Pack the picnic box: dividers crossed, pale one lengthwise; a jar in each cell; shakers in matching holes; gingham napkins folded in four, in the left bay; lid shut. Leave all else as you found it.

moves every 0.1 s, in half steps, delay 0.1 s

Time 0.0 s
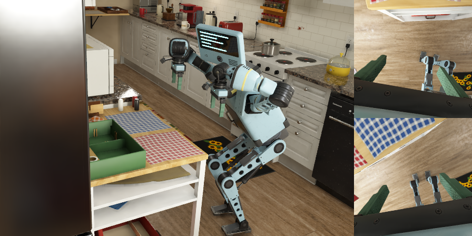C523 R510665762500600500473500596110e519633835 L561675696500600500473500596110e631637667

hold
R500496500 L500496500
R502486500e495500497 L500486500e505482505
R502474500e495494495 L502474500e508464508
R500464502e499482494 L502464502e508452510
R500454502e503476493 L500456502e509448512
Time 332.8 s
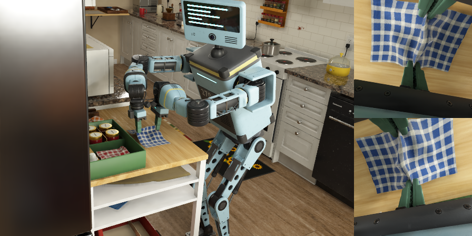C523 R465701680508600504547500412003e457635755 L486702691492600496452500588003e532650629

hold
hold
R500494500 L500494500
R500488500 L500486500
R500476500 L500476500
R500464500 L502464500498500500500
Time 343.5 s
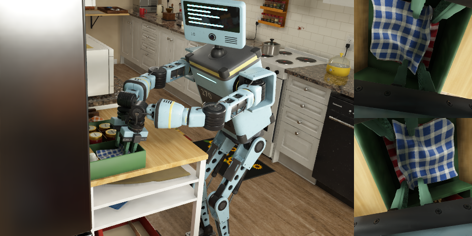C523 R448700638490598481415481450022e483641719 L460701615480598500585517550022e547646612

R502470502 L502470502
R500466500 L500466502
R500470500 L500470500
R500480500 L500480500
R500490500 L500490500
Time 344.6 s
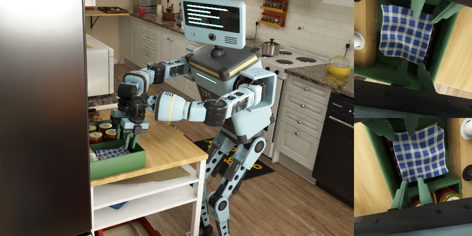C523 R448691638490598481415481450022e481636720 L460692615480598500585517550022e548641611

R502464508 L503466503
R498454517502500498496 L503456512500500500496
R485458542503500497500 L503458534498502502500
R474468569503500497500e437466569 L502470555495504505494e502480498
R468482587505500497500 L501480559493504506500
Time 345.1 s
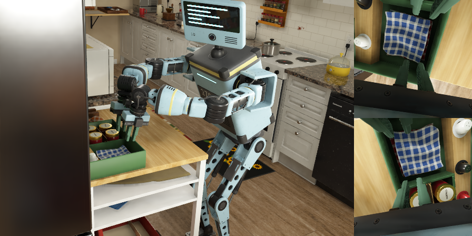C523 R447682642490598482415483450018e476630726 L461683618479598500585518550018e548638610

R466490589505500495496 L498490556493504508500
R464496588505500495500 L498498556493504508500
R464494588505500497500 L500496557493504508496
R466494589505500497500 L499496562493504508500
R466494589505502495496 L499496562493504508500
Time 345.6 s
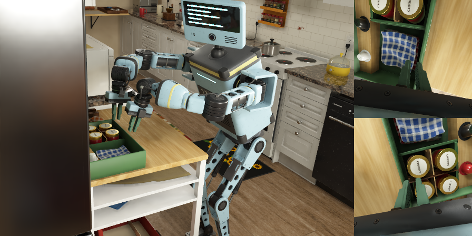C523 R438679666493599487415487449014e461625749 L461680634472596494585527545011e547636611

R464496588507502494500 L496498564493504508500
R464498586507500496500 L493498569493504508497
R462504586505500497500 L487504572494506510500e473494524
R462510586505500497500 L481508574494506510500
R461520582505500497500 L471516574494506510500
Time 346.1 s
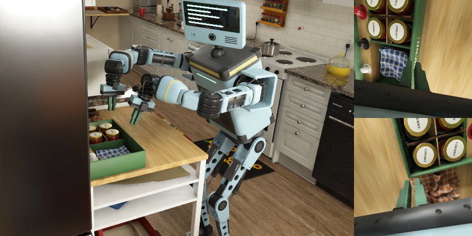C523 R429678690497600492414493449009e454625769 L459679653464593490584537539007e542635616

R459528576506500499503 L463520576494508510500
R461532574506500499503 L460526578494508510500
R461530572503500497488 L460524580494508510493
R461530572503500497500 L460524580494508510500e458508562
R461530572506500499500e500508537 L458524581494506511500e461508566
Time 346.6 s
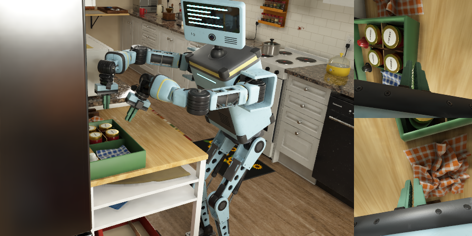C523 R418685712499600496414497449000e452628784 L449685674455589487583546531000e530638630

R462532568506500499500e501508533 L456528579493508514500e464514569
R465536563506500499500e500512529 L455534573492508512500e469518572
R471548547 L447544557496504509500
R476554532 L443552539499502506500
R483550516 L449552521499502504500
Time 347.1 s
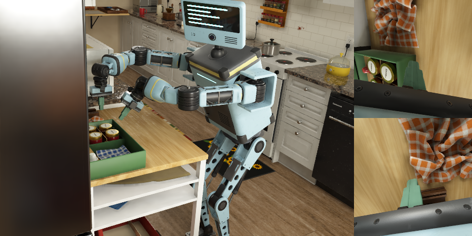C523 R409695729500600500414501449000e453632792 L437694694446583485580556523000e521642649

R491540506 L461544509499500504500
R496526501 L474530504
R498516500 L484518501500500502500
L492508500
R500502500
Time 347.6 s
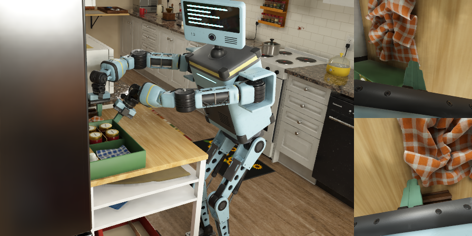C523 R406705732500600500414501449000e452637792 L428704698444581484578558522000e519649661

hold
hold
R500504500 L500504498
R498506498 L497506497
R498512498 L493512495
R497516497 L490516494
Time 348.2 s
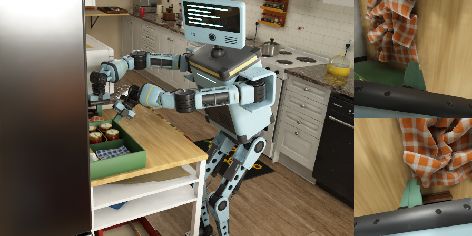C523 R406706732500600501414501449000e452637791 L427705697444581484578558522000e519649661

R498518498 L488518492
R496516499 L489516494
R498512498 L493512495
R500508498498500500500 L495506497
L498502498
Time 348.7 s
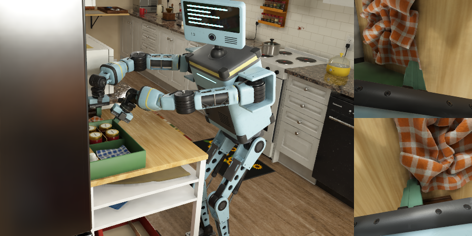C523 R405710731500600500414501449000e452640790 L424709696444581484578558522000e519652664

hold
R498500500
hold
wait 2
R500502500 L500502500
R500504500
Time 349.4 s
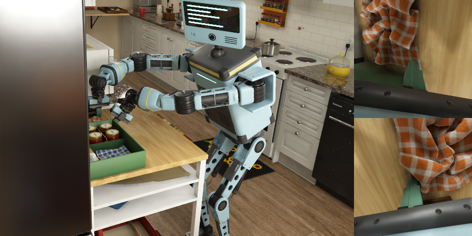C523 R405711731500600500414500449000e452640790 L424710696444581484578558522000e519652664

R500504500 L498502500
R500504500 L498502498
hold
L498502500
hold
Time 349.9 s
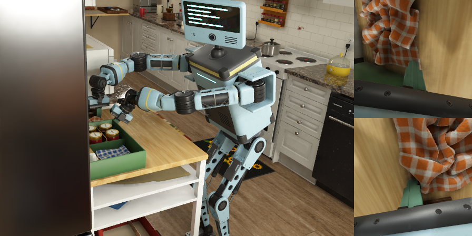C523 R405711731500600499414500449000e452640790 L424710695444581484578559522000e519652664

L498504500
hold
L500502500
R503504503 L502504500
R506504507 L504504501
R507504513 L511504504
R510504518 L515506505500500498500
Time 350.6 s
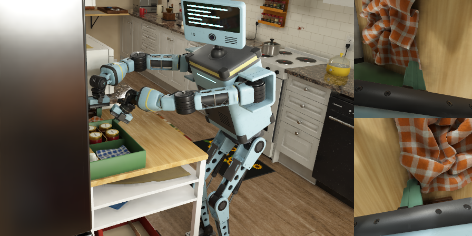C523 R405711731500600499414500449000e452640791 L424710695443581484578559522000e519652664

R515504523 L522510505501500496500
R521504528 L526512509
R521504530 L529514510501500494500
R519504533 L528518508503500493500
R519504533502500500500 L528520508503500493500
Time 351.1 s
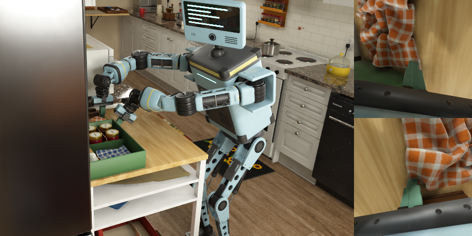C523 R410711737500600499414499449000e454639799 L430710697444582484579558522000e520652660

R521504530 L531522510502500491500
R521504530 L533524511
R519506533 L535524511502498491500
R519504533 L535526511502500489500
R519504533 L535526509502500489500
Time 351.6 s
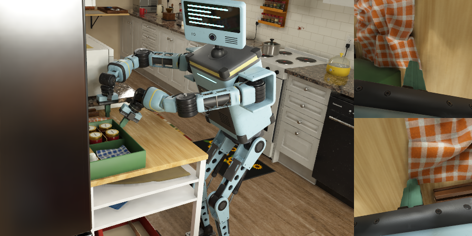C523 R415711746499600500414499449000e456639809 L437710700446583485580556523000e521653656

R519504531 L537526510
R521504530 L537528510502500489500
R521504530 L537528510504500489500
R521504530 L539528512504500489500
R523504530 L539528512502500489500
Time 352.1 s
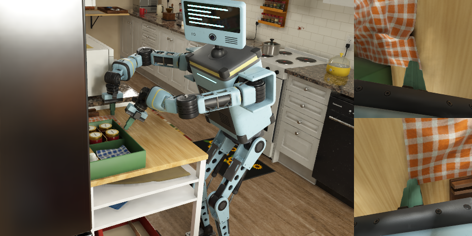C523 R421711754499600500414499449000e460638818 L445710703449585486582553523000e522653653

R526504527 L539528512502500489500
R528504527 L541528511502500489500
R528504525 L541528511503498487500
R529506522 L541530511503500487500
R531504520 L541528511503500487500
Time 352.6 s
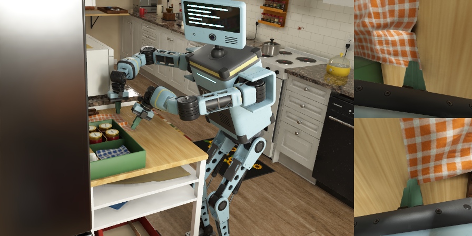C523 R428711760499600500414499449000e464639827 L454710706453587487584549524000e523654650

R532504517 L541528511503500487500
R532504517 L541528511503500487500
R532504516 L541526511501500487500
R534504515 L541526511501500487500
R534504515 L541526511503500487500
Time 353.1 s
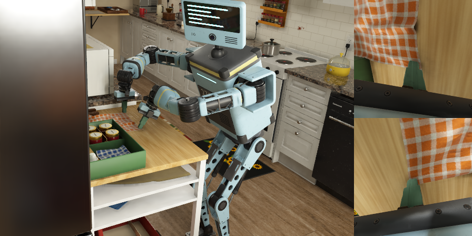C523 R437711765499600500414499449000e468639833 L463710709458590488587544524000e523655649

R534506515 L541524511503500487500
R534504513 L541524511501500487500
R534504515 L541524511502500489500
R534504515 L541522511502500489500
R536504515 L541522511501500487500
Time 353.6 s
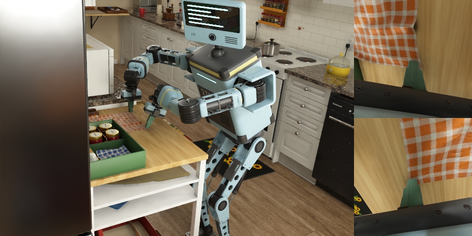C523 R446711768499600500414499449000e473639839 L472711712463592490589538525000e524656648

R536504513 L541522511504500489500
R534504513 L541520511504500489500
R534504515 L541520511502500489500
R534504515 L539518512502500489500
R534504515 L539518512502500489500
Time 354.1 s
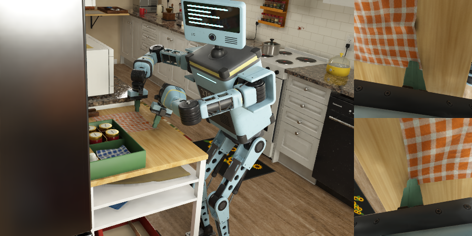C523 R454711771499600500414499449000e478639844 L481711715469595492591532526000e525658648

R534504513 L539516512502500491500
R529504512 L535516511502500491500
R524504509 L526514509
R516504507 L520514506501500494500
R510504506 L515512503
